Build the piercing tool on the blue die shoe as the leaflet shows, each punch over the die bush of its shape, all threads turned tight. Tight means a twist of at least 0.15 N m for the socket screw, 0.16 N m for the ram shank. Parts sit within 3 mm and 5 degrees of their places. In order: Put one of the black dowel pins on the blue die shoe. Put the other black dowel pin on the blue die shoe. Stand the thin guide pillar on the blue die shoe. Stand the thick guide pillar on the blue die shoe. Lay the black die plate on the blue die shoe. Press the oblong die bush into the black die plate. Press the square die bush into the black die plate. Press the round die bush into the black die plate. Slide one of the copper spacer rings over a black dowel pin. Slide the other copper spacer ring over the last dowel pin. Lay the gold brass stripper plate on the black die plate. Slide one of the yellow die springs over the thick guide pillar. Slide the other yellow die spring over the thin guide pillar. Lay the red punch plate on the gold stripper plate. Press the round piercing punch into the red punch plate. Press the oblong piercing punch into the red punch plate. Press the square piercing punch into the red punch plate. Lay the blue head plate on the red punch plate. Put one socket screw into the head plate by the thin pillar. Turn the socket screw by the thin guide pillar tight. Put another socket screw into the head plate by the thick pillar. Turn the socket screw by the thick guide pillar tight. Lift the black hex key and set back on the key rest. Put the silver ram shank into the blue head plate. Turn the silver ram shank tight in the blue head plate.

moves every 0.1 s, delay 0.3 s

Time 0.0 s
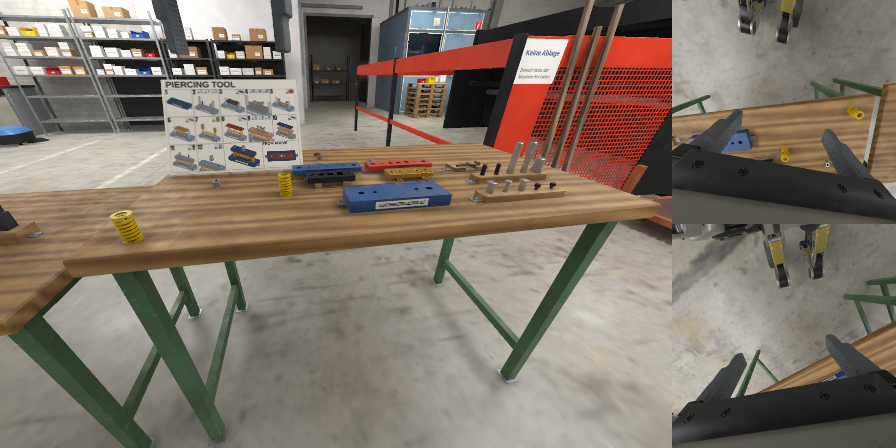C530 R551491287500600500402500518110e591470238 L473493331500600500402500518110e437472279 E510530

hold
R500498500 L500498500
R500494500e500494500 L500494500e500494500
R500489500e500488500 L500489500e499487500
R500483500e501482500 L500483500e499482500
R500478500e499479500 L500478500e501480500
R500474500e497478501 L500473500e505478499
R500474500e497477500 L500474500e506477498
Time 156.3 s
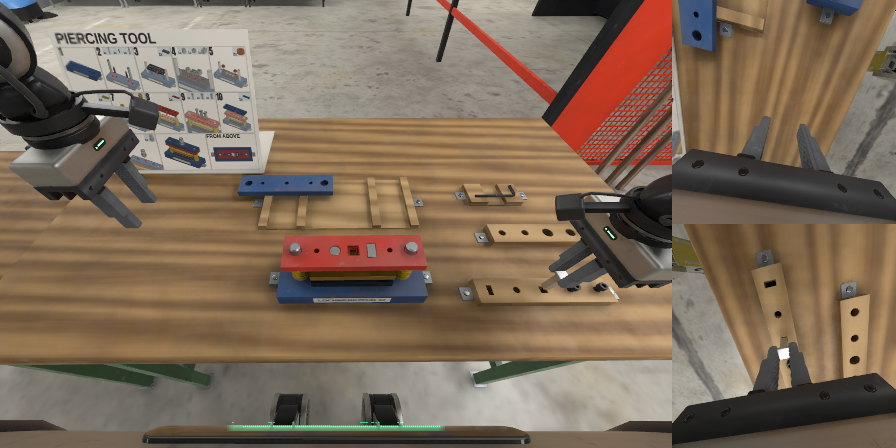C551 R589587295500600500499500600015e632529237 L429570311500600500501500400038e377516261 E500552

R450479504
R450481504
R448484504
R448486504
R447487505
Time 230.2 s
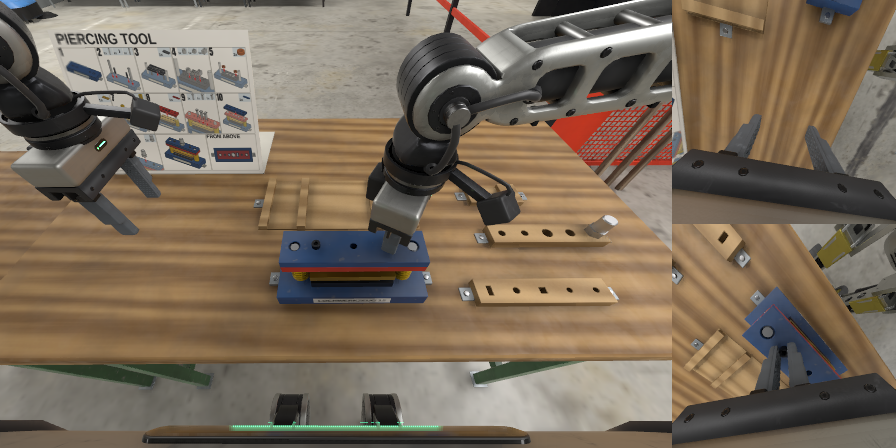C551 R522576302500600500446500416012e593508297 L429570311500600500500500400062e378516261 E500552

R500500499499553500500e498492498
R500500499499553500500
R499500499500553500500
R499500499500554500500e497492499
R499500499500554500500
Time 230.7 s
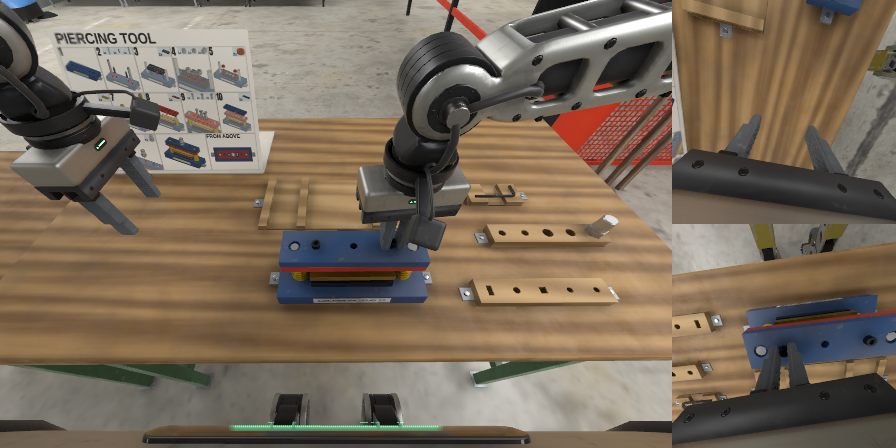C552 R522576302500600500400500498012e592505297 L429570311500600500500500400062e378516261 E500552

R499500499500553500500
R499500499500553501500e498492497
R499500500500554501500
R499500500500554500500
R499500500500553500500e496490498
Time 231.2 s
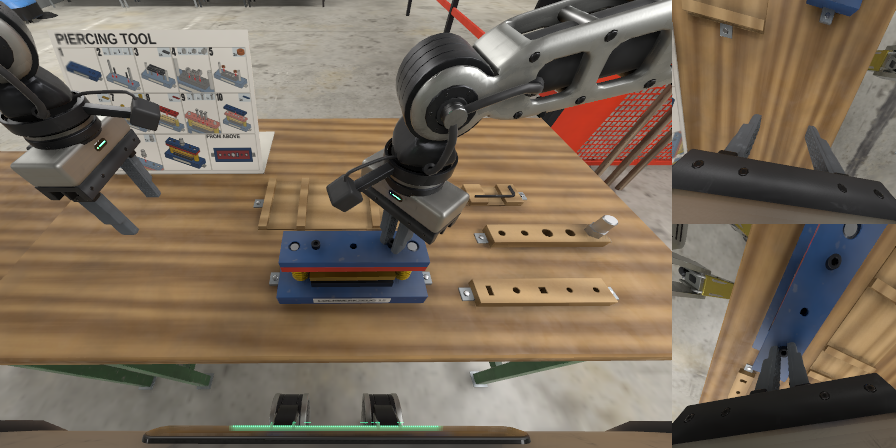C551 R522576302501600500443500582012e591501296 L429570311500600500500500400062e378516261 E500552

R499500500500553500500
R499500500500554500500
R499500500500554500500e495489496
R499500500501553500500
R499500500501553500500
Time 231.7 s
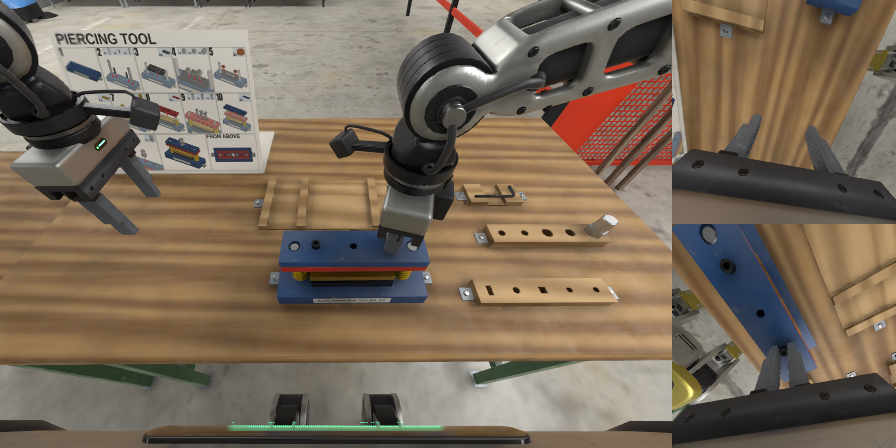C551 R522576301500600500537500593012e590496295 L429570311500600500500500400062e378516261 E500552

R499500500500554500500
R499500501500554500500e493487496
R499500501500553500500
R499501501500553500500
R500501501500554500500
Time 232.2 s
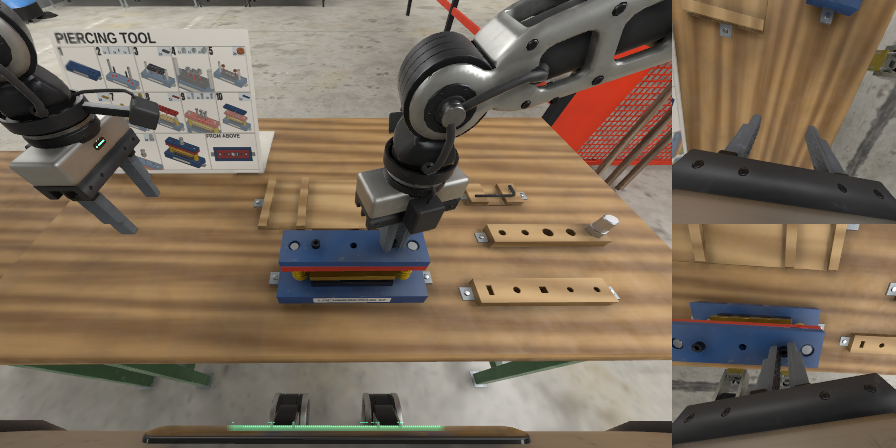C551 R522576301500600500598500519012e587491293 L429569311500600500500500400062e378516261 E500552

R500501500501554500500e490485493
R500501500500553500500
R500501500500553500500
R500501500500554500500
R500501500500549500500e482481490
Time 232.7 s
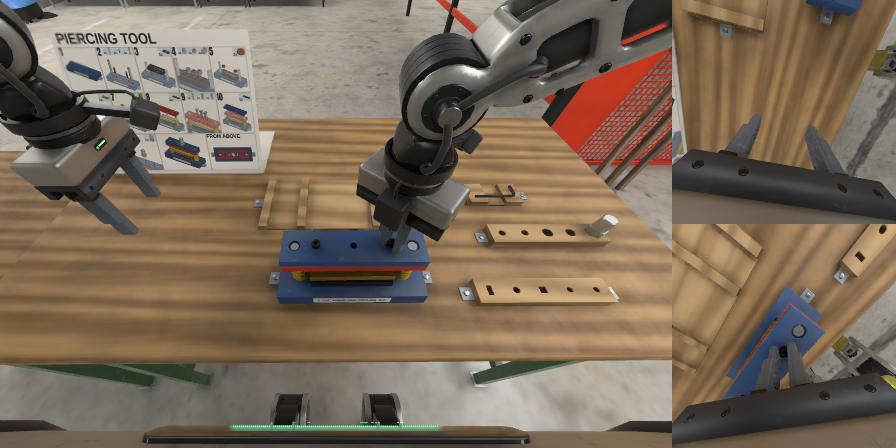C551 R522576301500600500570500428012e583484290 L429570311500600500500500400062e378516261 E500552

R500500500500529500500
R500500500500510500500
hold
hold
R500500500500500500510
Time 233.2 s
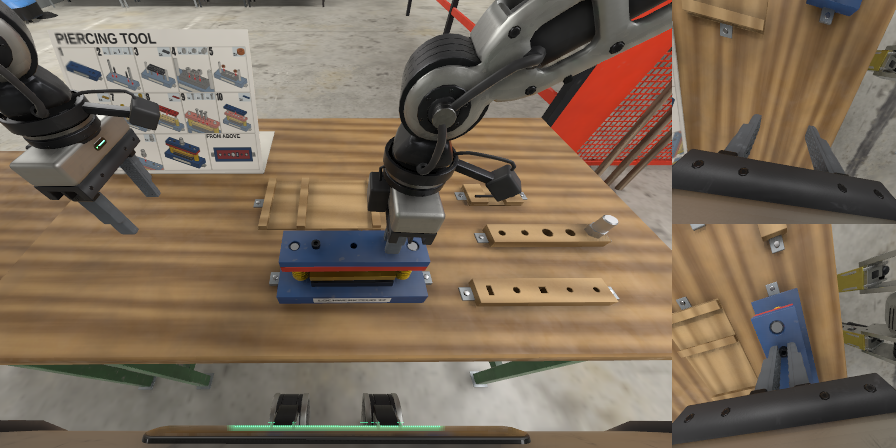C551 R522576302500600500493500400012e576476286 L429570311500600500500500400062e378516261 E500552

R500500500500500500508
hold
hold
R500500500500495500500
R500500500500476500500
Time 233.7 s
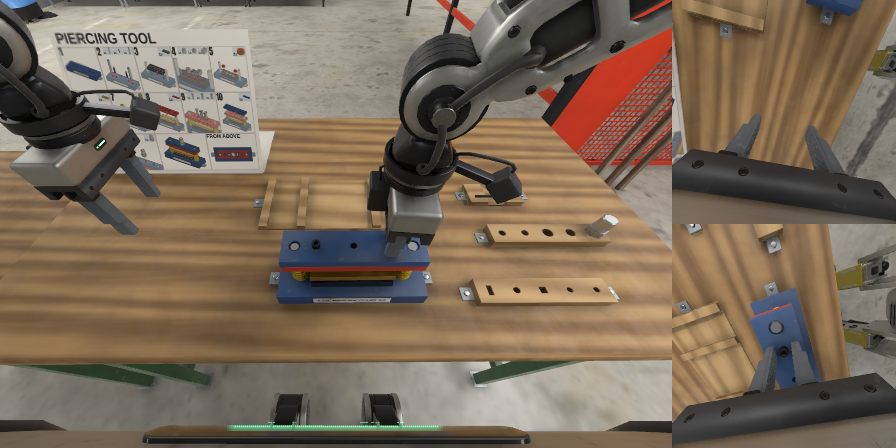C551 R522576301500600500492500400020e576476285 L429570311500600500500500400062e378516261 E500552

R500500500500457500500
R500500500500448500500
R500500500500446500500
R500500500500446500500
R500500500500447500500
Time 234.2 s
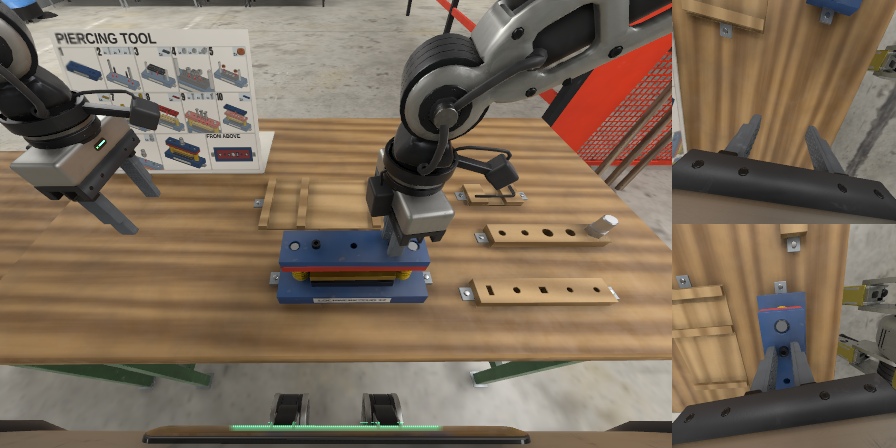C551 R522576301500600500525500403020e579479287 L429570311500600500500500400062e378516261 E500552

R500500500500447500500e507511505
R500500500500447500500
R500500500501446500500
R500501500500446500500
R500501500500447500500
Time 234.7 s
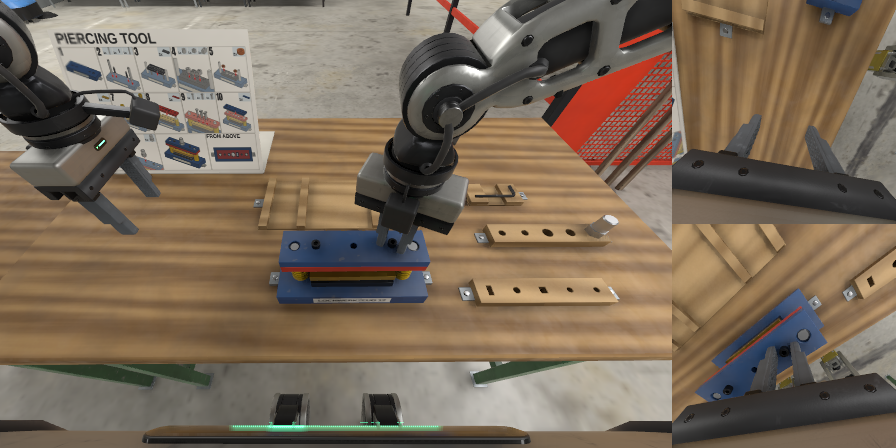C551 R522576301500600500591500458020e585486291 L429570311500600500500500400062e378516261 E500552

R500500500500447500500e505509503
R500500500500446500500
R500500500500446500500
R500500501500447500500
R500500500500447500500e503507502
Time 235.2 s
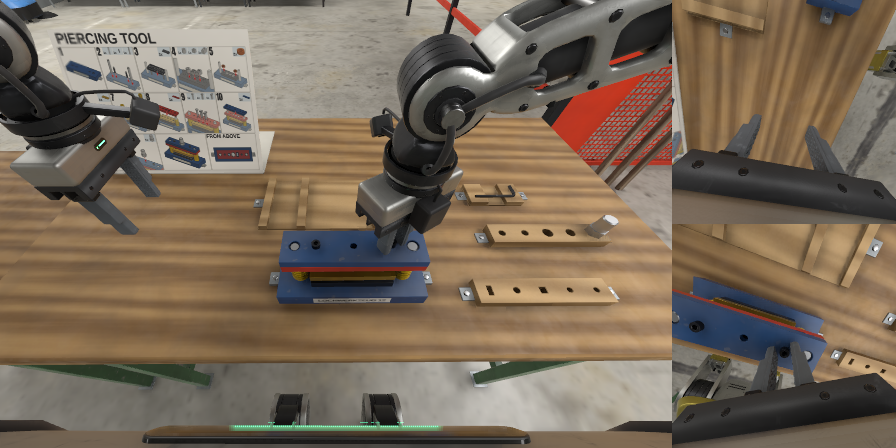C551 R522576301500600500579500561020e588493294 L429570311500600500500500400062e378516261 E500552

R500500500500447500500
R500499500500446500500
R500500500500446500500
R500500500500446500500e502507502
R500500500500447500500
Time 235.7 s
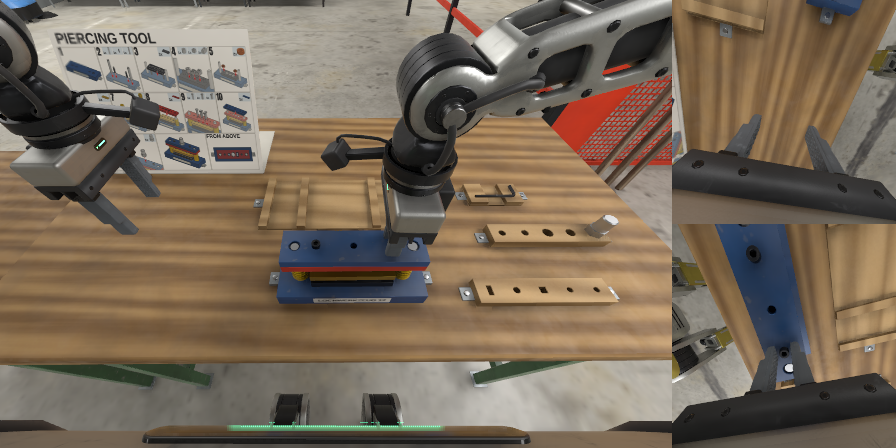C551 R522576301500600500502500600020e590498295 L429570311500600500500500400062e378516261 E500552

R500500500500447500500
R500500500500446500500e502506501
R500500500500446500500
R500500500500447500500
R500500500500447499500
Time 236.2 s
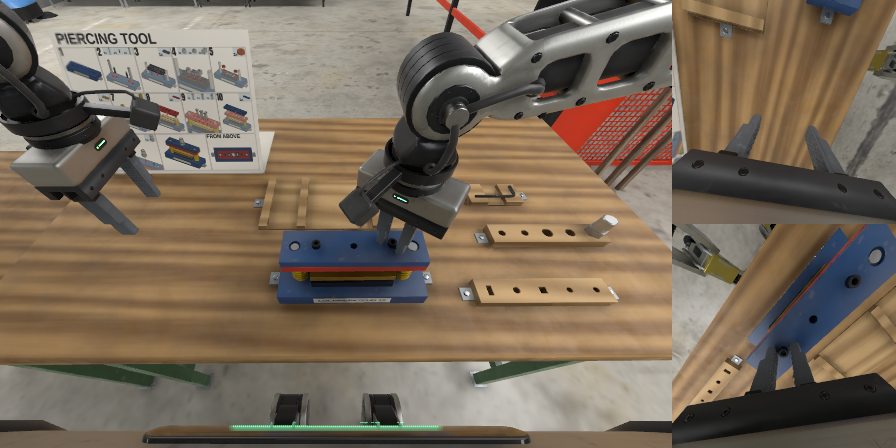C551 R522576302500600500413500549020e592503296 L429570311500600500500500400062e378516261 E500552

R500500500500446500500e500504501
R500500500500446500500
R500500500500447500500
R500500500500452500500
R500500500500470500500
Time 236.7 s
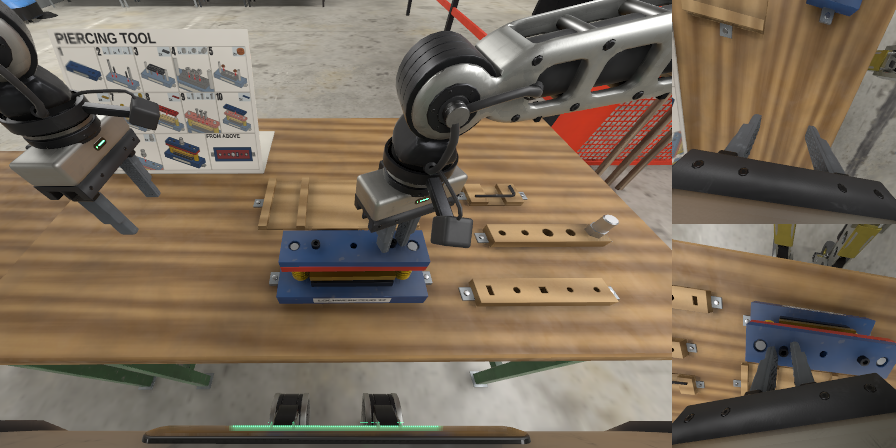C551 R522576301500600500412500453020e593506297 L429570311500600500500500400062e378516261 E500552

hold
hold
R500500500500500499480
hold
hold
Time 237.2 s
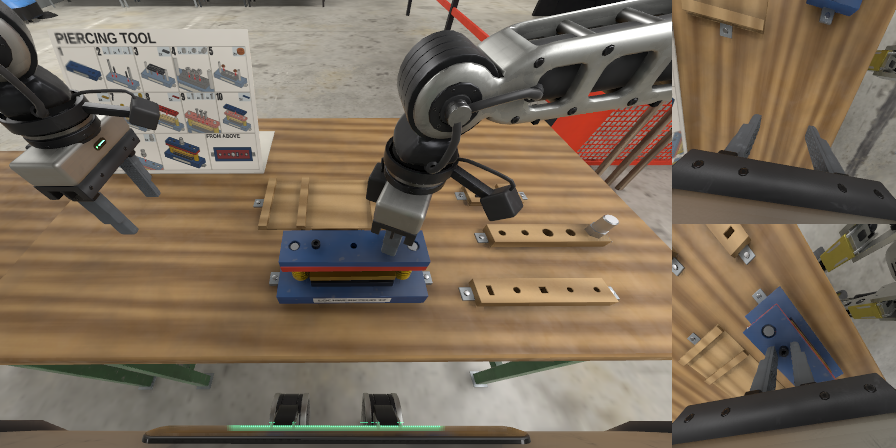C551 R522576302500600500459500409020e594509297 L429570311500600500500500400062e378516261 E500552

hold
R500500500500506500500
R500500500500525500500e499495499
R500500500500543500500
R500500500500551500500
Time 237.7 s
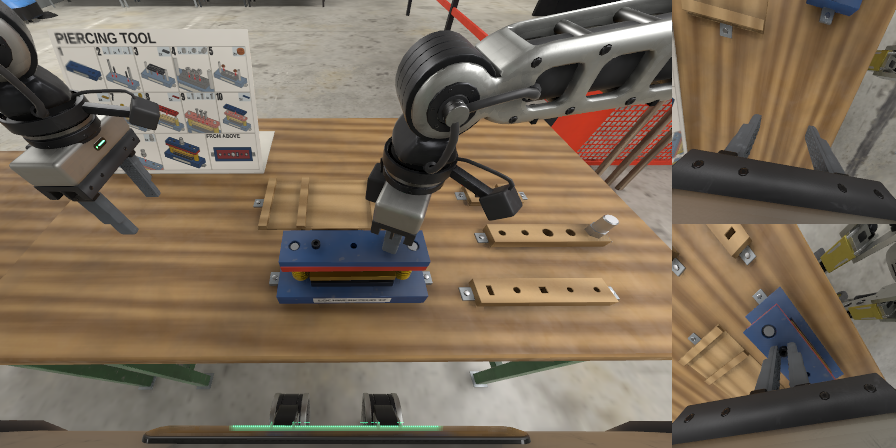C551 R522576302500600500458500409012e593509298 L429570311500600500500500400062e378516261 E500552

R500500500500553500500e499492498
R500501500500554500500
R500501500500554500500
R500501500500554500500e497493499
R499501499500553500500
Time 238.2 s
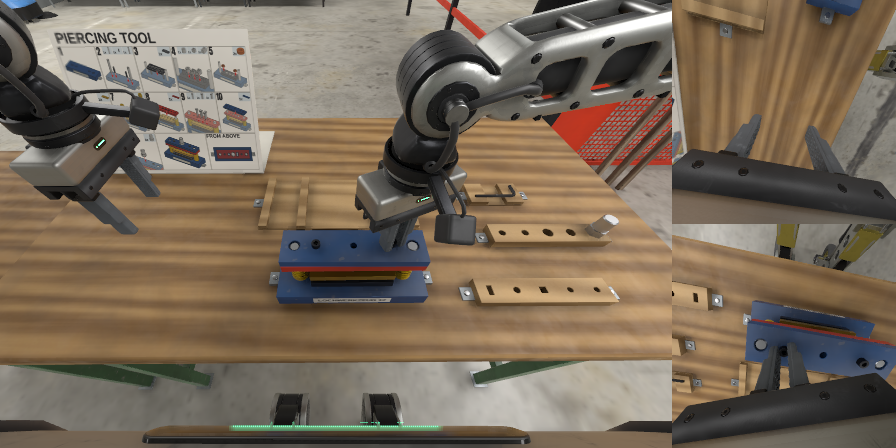C551 R522575302500600500405500469012e593506297 L429569311500600500500500400062e378516261 E500552

R499501499500553500500
R499501500500553500500e497492498
R499501500500554500500
R499501500500554500500
R499501500500554500500e497491498
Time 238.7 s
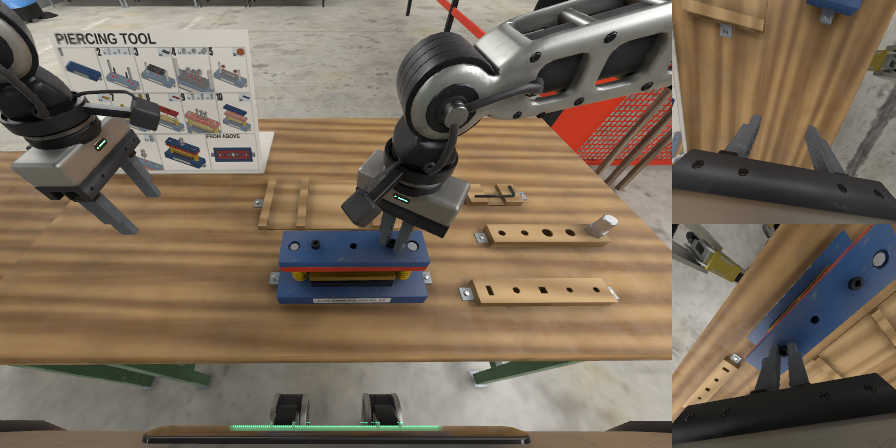C551 R522576302500600500422500562012e592503296 L429570311500600500500500400062e378516261 E500552

R499501500500553500500
R499501500500553500500
R499501500500554500500e496491498
R499501500500554500500
R499501500500553500500
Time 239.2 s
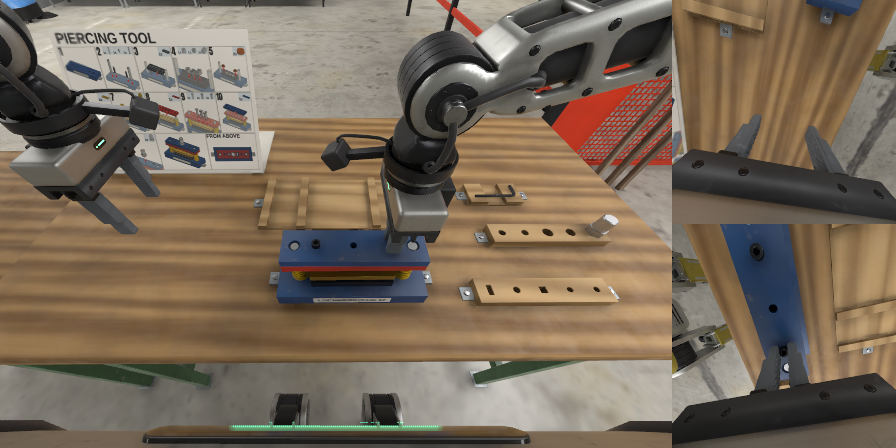C551 R522576302500600500509500600012e590498295 L429569311500600500500500400062e378516261 E500552

R499501500500553500500e494488496
R499501500501553500500
R499501500500554500500
R499501500500554500500
R499501500500553500500
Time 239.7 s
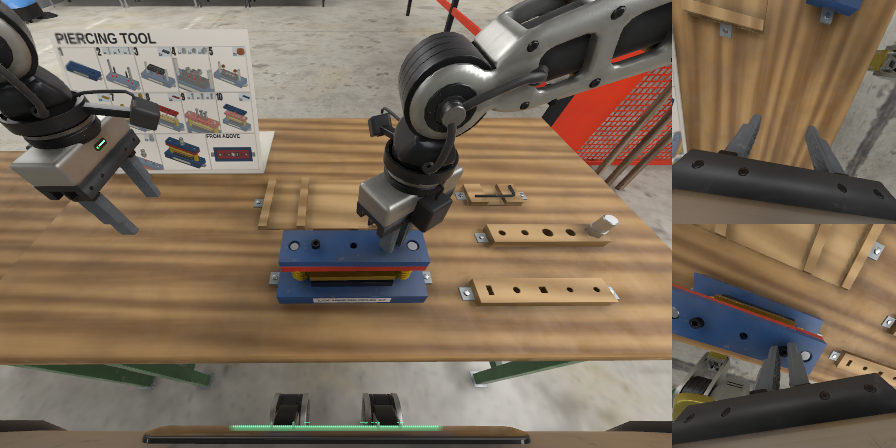C551 R522576301500600500588500547012e588493293 L429570311500600500500500400062e378516261 E500552

R499501500500553500500e491486495
R499501500500554500500
R500501500500554500500
R500501500500553500500
R500501500500553500500e487484493
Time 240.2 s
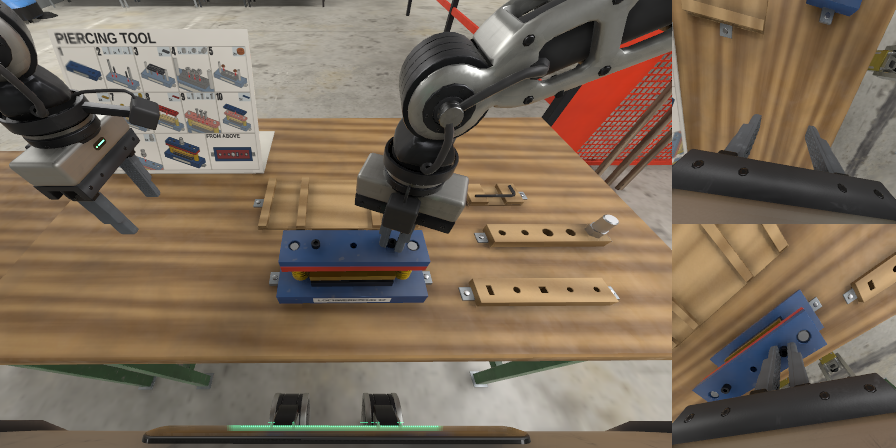C551 R522576301500600500588500452012e585486291 L429569311500600500500500400062e378516261 E500552

R500501500500554500500
R500501500500549500500e484483491
R500501500500529500500
R500501500500510500500
hold
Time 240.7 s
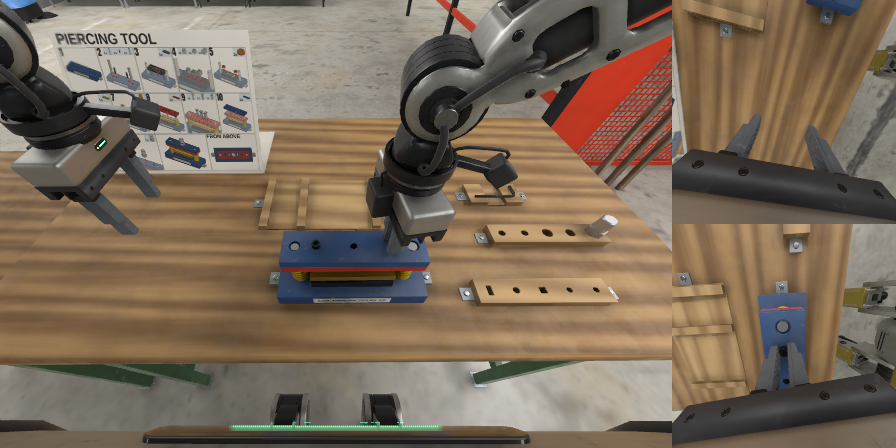C551 R522576302500600500518500402012e579479287 L429570311500600500500500400062e378516261 E500552

hold
R500501500500499500510
R500501500500499500508
hold
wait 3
R500499500500494500500
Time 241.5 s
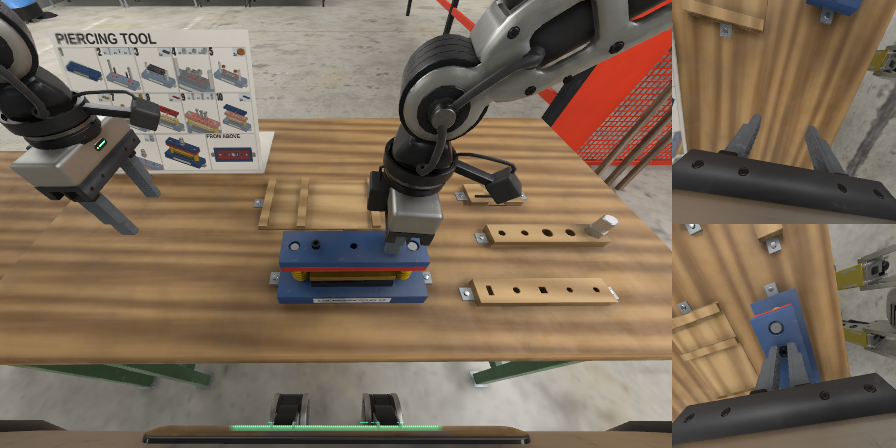C551 R522576302500600500491500400012e576476286 L429570311500600500500500400062e378516261 E500552

R500499500500475500500
R500500500500456500500
R500500500500447500500
R500500500500446500500
R500500500500446500500
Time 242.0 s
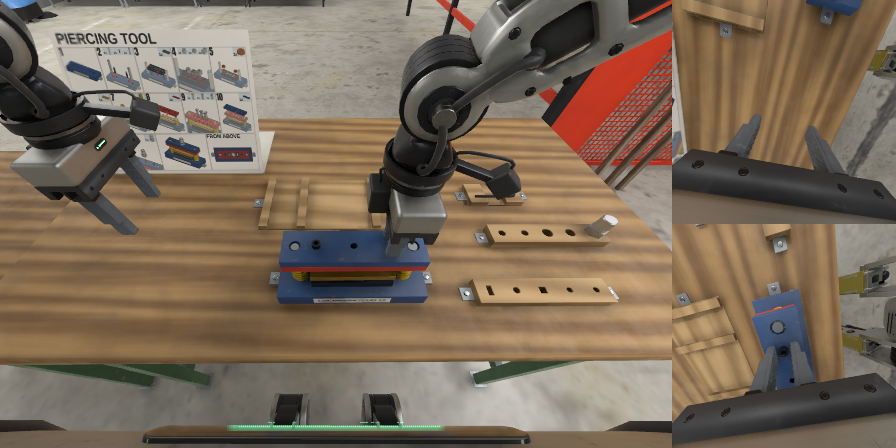C551 R522576301500600500507500400020e578477286 L429570311500600500500500400062e378516261 E500552

R500500500500446500500
R500500500500445500500e507512505
R500500500500445500500
R500500500500446500500
R500500500500446500500
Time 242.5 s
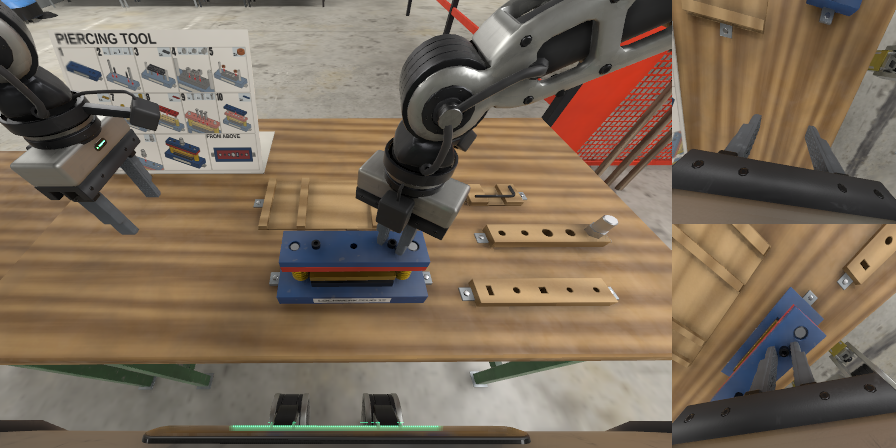C551 R522576301500600500587500451020e584486291 L429570311500600500500500400062e378516261 E500552

R500500501500445500500e505510504
R500500500500445500500
R500500500500446500500
R500500500500446500500
R500500500500446501500e504509502
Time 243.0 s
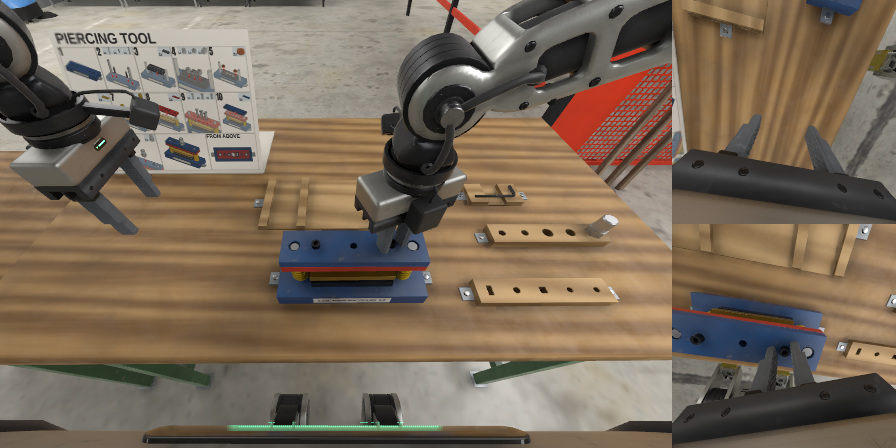C551 R522576301500600500588500548020e588492293 L429570311500600500500500400062e378516261 E500552

R500500500500445500500
R500500500500445500500
R500500500500446500500e503509502
R500500500500446500500
R500500500500445500500
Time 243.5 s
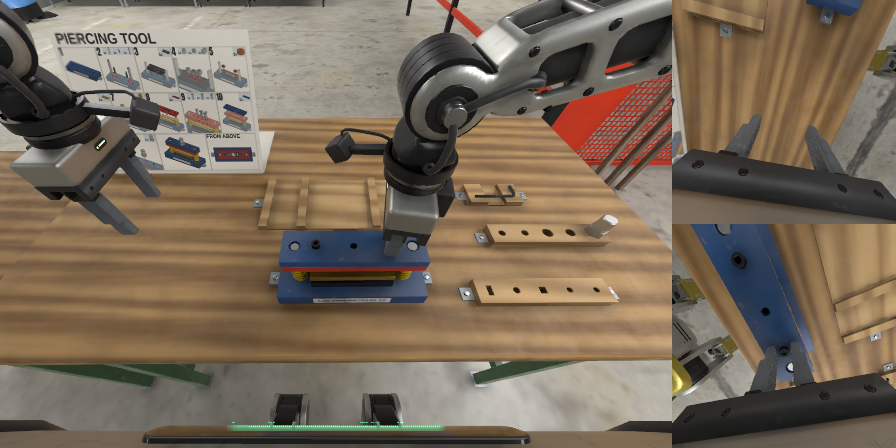C551 R522576301500600500506500600020e590497295 L429570311500600500500500400062e378516261 E500552

R500500500500445500500e502507502
R500500500500446500500
R500500500500446500500
R500500500500446500500e500508502
R500500500500445500500
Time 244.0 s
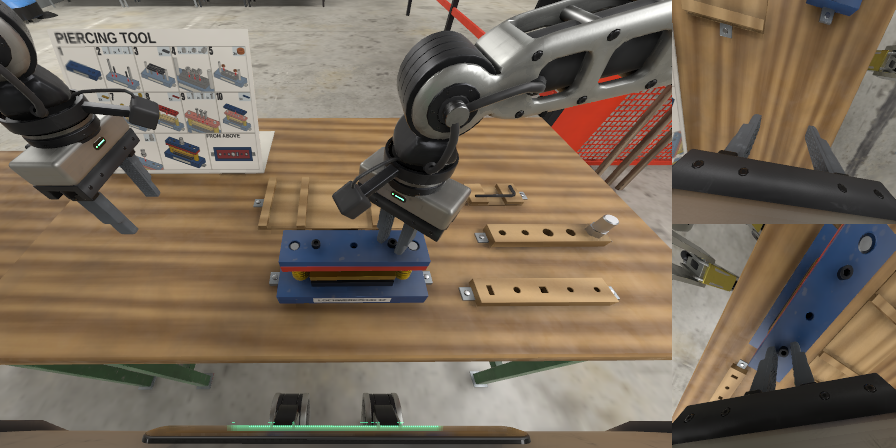C552 R522576302500600500419500559020e592502296 L429569311500600500500500400062e378516261 E500552

R500500500500450500500
R500500500500470500500e500501500
hold
hold
R500501500500500499480
